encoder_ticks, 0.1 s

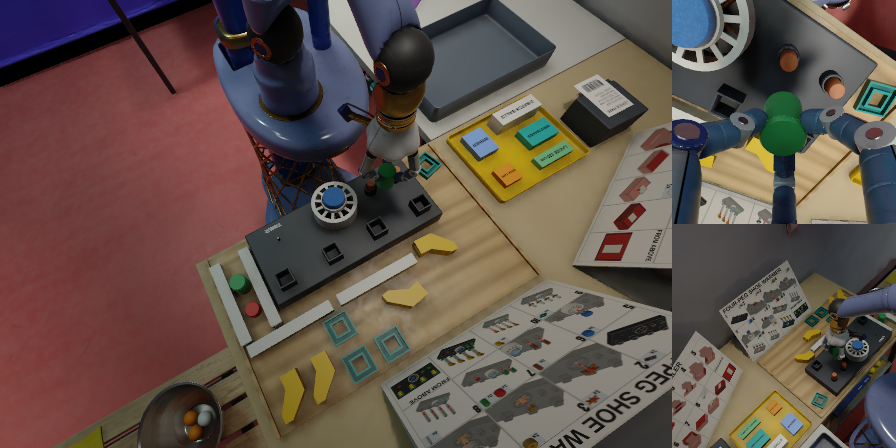R joints -32 7 -23 125 4 49 -84, 397 61 174, 0 1 -100, -1 100 1, 28, tips 0 -22 146, 18 11 146, -18 11 146. Torso joints 519. Base. Camera 670 -166 726, -37 14 -92, 48 87 -6
1686,2127,1785,3465,2093,2604,1089,28,0,-22,146,18,11,146,-18,11,146,519,0,0,2048

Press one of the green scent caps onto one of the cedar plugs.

1640,2114,1827,3503,2087,2580,1130,13,0,-2,135,-6,-4,131,6,-5,130,519,0,0,2048
